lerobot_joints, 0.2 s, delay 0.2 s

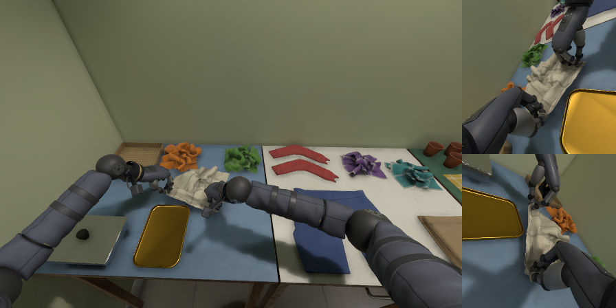R joints 51 18 -78 92 34 -58 33, 509 62 15, 0 0 -100, 74 68 0, 0, tips 14 38 125, 25 50 126, 5 51 126, -10 42 56, -22 42 51. L joints 28 45 -30 94 65 -64 -23, 550 252 53, 0 0 -100, -70 71 0, 0, tips 16 -44 122, 23 -57 125, 5 -54 124, -10 -43 55, -22 -42 51. Torso joints 718. Base. Head 0 43. Camera 132 1 634, 73 1 -68, 1 -100 0
{"right_j1.pos": 51.4, "right_j2.pos": 17.5, "right_j3.pos": -77.9, "right_j4.pos": 92.0, "right_j5.pos": 34.1, "right_j6.pos": -58.0, "right_j7.pos": 33.3, "right_grip.pos": 0, "right_thumb_x.pos": 14.3, "right_thumb_y.pos": 37.9, "right_thumb_z.pos": 125.1, "right_index_x.pos": 24.9, "right_index_y.pos": 49.8, "right_index_z.pos": 125.6, "right_middle_x.pos": 5.4, "right_middle_y.pos": 50.6, "right_middle_z.pos": 125.8, "right_ring_x.pos": -10.3, "right_ring_y.pos": 42.3, "right_ring_z.pos": 56.4, "right_little_x.pos": -21.7, "right_little_y.pos": 41.6, "right_little_z.pos": 51.3, "left_j1.pos": 28.4, "left_j2.pos": 44.5, "left_j3.pos": -29.8, "left_j4.pos": 94.2, "left_j5.pos": 65.5, "left_j6.pos": -64.4, "left_j7.pos": -23.4, "left_grip.pos": 0, "left_thumb_x.pos": 16.3, "left_thumb_y.pos": -44.4, "left_thumb_z.pos": 122.1, "left_index_x.pos": 23.4, "left_index_y.pos": -57.1, "left_index_z.pos": 124.7, "left_middle_x.pos": 5.2, "left_middle_y.pos": -53.7, "left_middle_z.pos": 123.9, "left_ring_x.pos": -9.8, "left_ring_y.pos": -43.5, "left_ring_z.pos": 55.5, "left_little_x.pos": -22.3, "left_little_y.pos": -42.1, "left_little_z.pos": 50.5, "t1.pos": 717.6, "forward.pos": 0.0, "left.pos": 0.0, "turn_left.pos": 0.0, "pan.pos": 0.5, "tilt.pos": 43.2}

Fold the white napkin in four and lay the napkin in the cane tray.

{"right_j1.pos": 51.7, "right_j2.pos": 17.8, "right_j3.pos": -77.7, "right_j4.pos": 92.4, "right_j5.pos": 34.5, "right_j6.pos": -58.4, "right_j7.pos": 33.2, "right_grip.pos": 0, "right_thumb_x.pos": 17.2, "right_thumb_y.pos": 63.3, "right_thumb_z.pos": 115.2, "right_index_x.pos": 20.2, "right_index_y.pos": 37.3, "right_index_z.pos": 120.7, "right_middle_x.pos": 5.0, "right_middle_y.pos": 39.1, "right_middle_z.pos": 119.9, "right_ring_x.pos": -10.5, "right_ring_y.pos": 42.2, "right_ring_z.pos": 56.3, "right_little_x.pos": -21.4, "right_little_y.pos": 41.7, "right_little_z.pos": 51.4, "left_j1.pos": 28.7, "left_j2.pos": 44.8, "left_j3.pos": -29.6, "left_j4.pos": 94.8, "left_j5.pos": 65.6, "left_j6.pos": -65.0, "left_j7.pos": -22.8, "left_grip.pos": 0, "left_thumb_x.pos": 17.3, "left_thumb_y.pos": -58.3, "left_thumb_z.pos": 116.0, "left_index_x.pos": 21.4, "left_index_y.pos": -48.1, "left_index_z.pos": 121.7, "left_middle_x.pos": 5.7, "left_middle_y.pos": -47.0, "left_middle_z.pos": 120.6, "left_ring_x.pos": -9.9, "left_ring_y.pos": -43.6, "left_ring_z.pos": 55.3, "left_little_x.pos": -22.0, "left_little_y.pos": -42.1, "left_little_z.pos": 50.4, "t1.pos": 717.5, "forward.pos": -0.1, "left.pos": 0.0, "turn_left.pos": 0.0, "pan.pos": 0.5, "tilt.pos": 43.2}
